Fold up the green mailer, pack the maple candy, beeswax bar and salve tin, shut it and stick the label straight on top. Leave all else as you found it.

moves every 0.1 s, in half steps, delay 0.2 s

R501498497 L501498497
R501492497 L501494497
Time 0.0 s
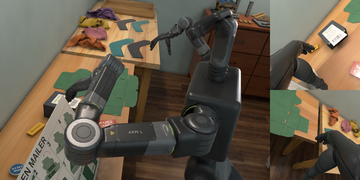C532 R558651610500600500406500533096t515488623i521606624m504606625r487607622l472604602e631647566 L469651456500600500594500467096t515512623i521394624m504394625r487393622l472396602e481620371

R501482497e494494500 L501482497e502504506
R501466497e489484500 L501466497501500502500e507502508
R501452497501500502500e489470500 L501454497e512490510
R501444497e492460501 L501446497e512478510
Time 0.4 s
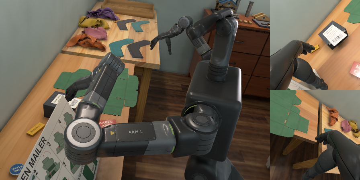C532 R558649610500600500406500534096t515488623i521606624m504606625r487607622l472604602e630647566 L469648456500600500594500466096t515512623i521394624m504394625r487393622l472396602e481621371

R501440497e493454503 L501442497e511474511
R499446498e494454502 L501446497e510472509
R499452498e497456499 L499454498e509470507
R499456498e499458498 L499458498e510470505
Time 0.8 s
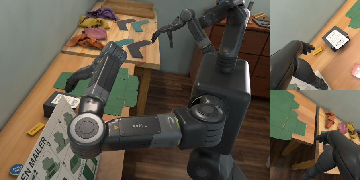C532 R558638610499600500406499533096t515488623i521606624m504606625r487607622l472604602e628639566 L469637456499600500594501467096t515512623i521394624m504394625r487393622l472396602e484617373

R499452498e497456499 L499454498e509470507
R499452498e497456499 L499454498e509468507
R499456498e497458499 L499456498e508470505
R499456498e497458499 L499458498e507470508
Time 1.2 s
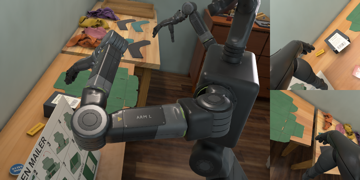C532 R558629610499600500406499533096t515488623i521606624m504606625r487607622l472604602e628630566 L469628456499600500594501467096t515512623i521394624m504394625r487393622l472396602e486611374

R499454496e496460500 L499458498e507472508
R499454496e494460500 L499458498e507474508
R499458496e493462498 L499458498e506478511
R499464498e492466496 L499466498499500498500e508482510
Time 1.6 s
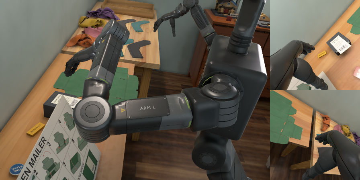C532 R558621610499600500406499534096t515488623i521606624m504606625r487607622l472604602e627622566 L469620456499600500594501467096t515512623i521394624m504394625r487393622l472396602e487605375

R499474498499500498500e492476496 L499476498e508492510
Re493490498 Le505506509
hold
hold
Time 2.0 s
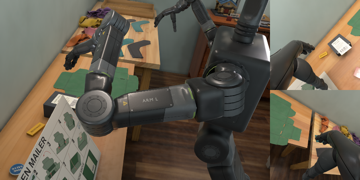C532 R558615610500600500406500534096t515488623i521606624m504606625r487607622l472604602e626615565 L469614456500600500594500467096t515512623i521394624m504394625r487393622l472396602e489601377

hold
hold
R501496497
B500498501
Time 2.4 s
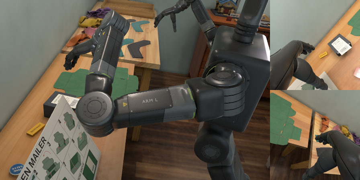C532 R558615610500600499406500534096t515488623i521606624m504606625r487607622l472604602e625615565 L469614456500600500594500467096t515512623i521394624m504394625r487393622l472396602e489602378

B500494502
B500487504
B499480506
B499473508
B499467510
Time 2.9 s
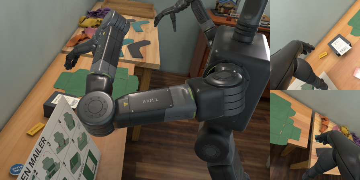C532 R557614612500600500406500533096t515488623i521606624m504606625r487607622l472604602e625615568 L469614457500600500594500467096t515512623i521394624m504394625r487393622l472396602e490602380

B500461512
B500456513
B499451515
B499447516
